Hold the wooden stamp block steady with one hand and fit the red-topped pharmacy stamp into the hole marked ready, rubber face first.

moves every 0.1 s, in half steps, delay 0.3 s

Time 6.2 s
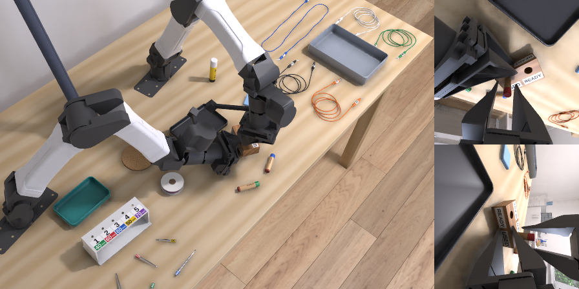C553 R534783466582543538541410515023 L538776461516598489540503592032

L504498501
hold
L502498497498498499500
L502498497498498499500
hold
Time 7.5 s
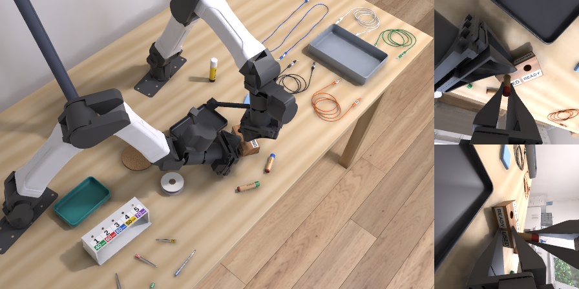C553 R534783466582543538541410514023 L538772462516598489539504592013

L490486542497502498500
L486498544494504498500
L482504542492504497500
L489514529494504498500
L495520514497504500500
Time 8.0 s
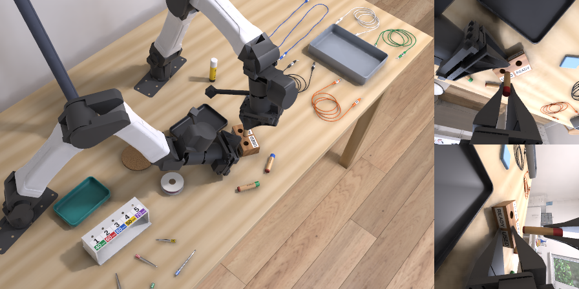C553 R534783466582543538541410514023 L537766466517598488538504592013

L504520501499504502500
L507514493
L507510493
L505506493
hold
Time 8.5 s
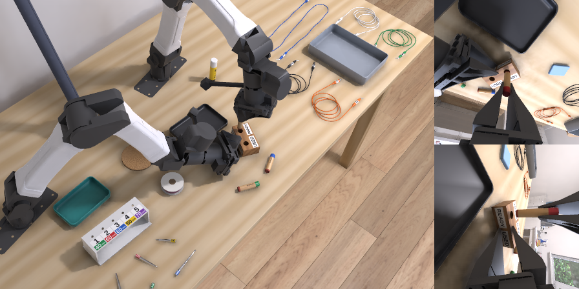C553 R534783466582543538541410514023 L534768473516598488539505592013

hold
hold
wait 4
L502504497500502500500
L503506495
L503506495
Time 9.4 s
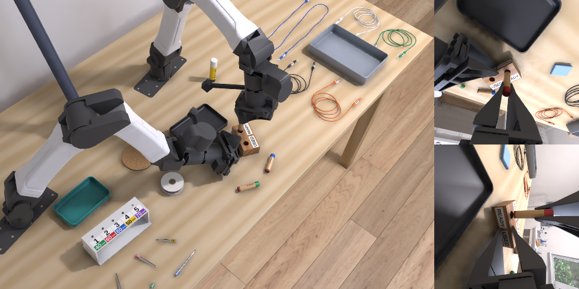C553 R534783466582543538541410514023 L534769473516598488539505592013

L503506495500500503500
L505506493
L503508495
L502510497502502504500
L501512498
L501512498
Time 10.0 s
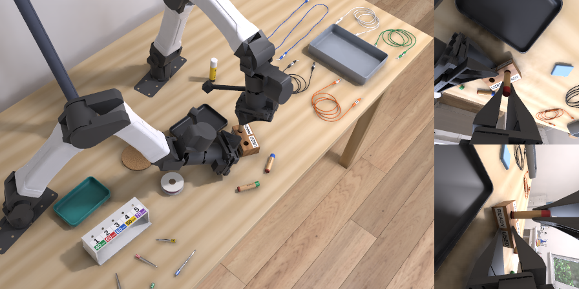C553 R534783466582543538541410514023 L535770472515598489539505592013

R483542493494500515497
hold
R484544491
hold
hold
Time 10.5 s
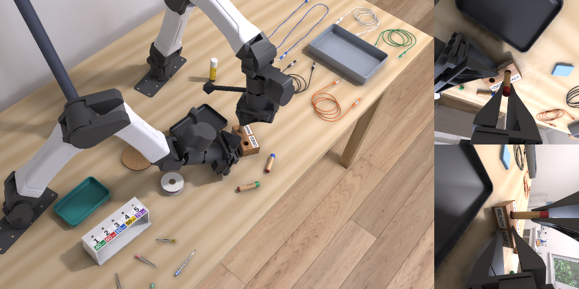C553 R534783466582543538540410514021 L535771472514598490539504592013

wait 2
L498502499498502499500
L497494500497502498500
L497492500
L497492500497500498500
L497498500498500499500
L497504500500500503500
L501508498
L502508497
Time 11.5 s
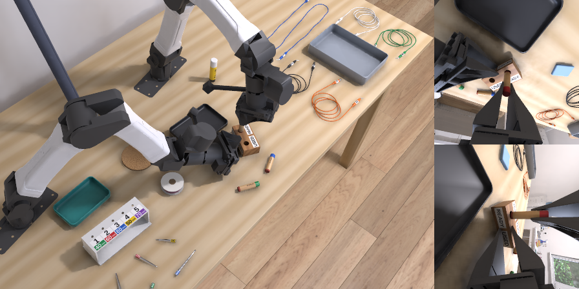C553 R534783466582542538540410514021 L535770472515598489539505592013

L502510497
L501510496500502503500
hold
L502506494
hold
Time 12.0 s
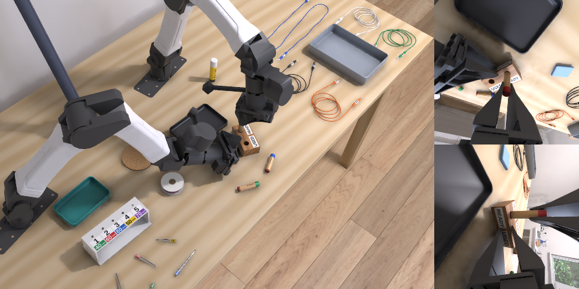C553 R534783466582542538540410514021 L535771473514598489539504592013

hold
hold
L503506495497500498500
L505512493495500497500
L505520493493500495500
L505524493
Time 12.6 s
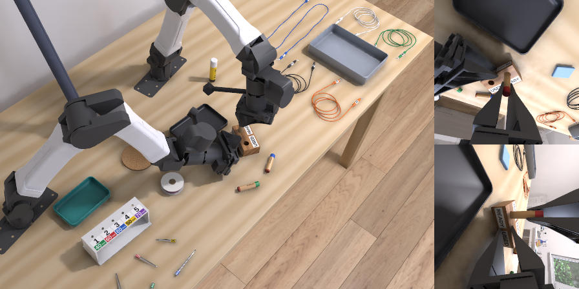C553 R534783466582542538540410514021 L535772472513599490539504592013

L503522495
L500522497
L500514497497502498500
hold
hold
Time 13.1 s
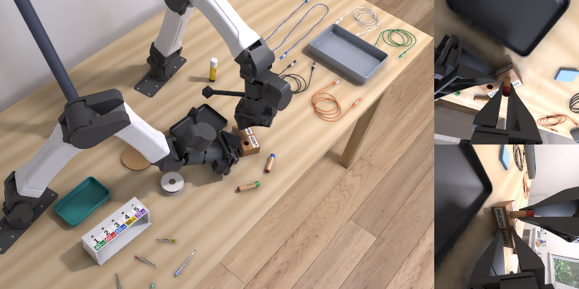C553 R534783466582542538540410514021 L535776473514598489539505592013

L502514497
L502516497
hold
L502518497
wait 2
L502512497500500500519
L502508497
L502500497
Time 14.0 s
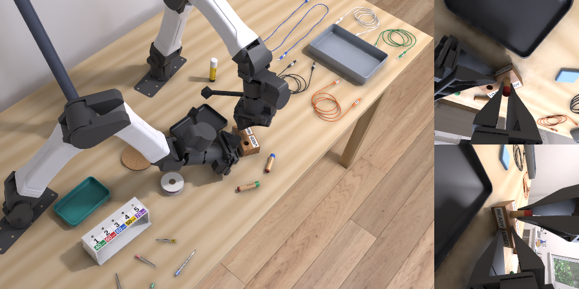C553 R534783466582542538540410514020 L534777473515598488539505592013

L503494495
L502494497
hold
hold
R487516493491502516513 L500480500
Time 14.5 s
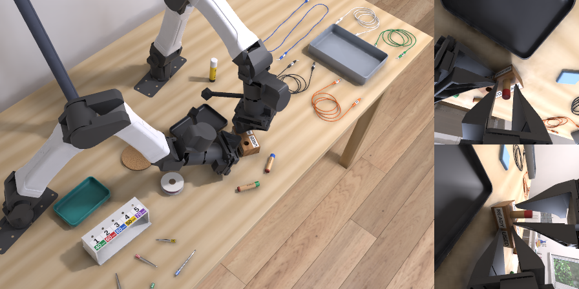C553 R534783466582542538540410514021 L534778473515598488539505592032

R490488493 L500460500
R484462491492502514500 L497436500
R474446484 L491422506
R456444479 L481420513
R439450471 L473424517
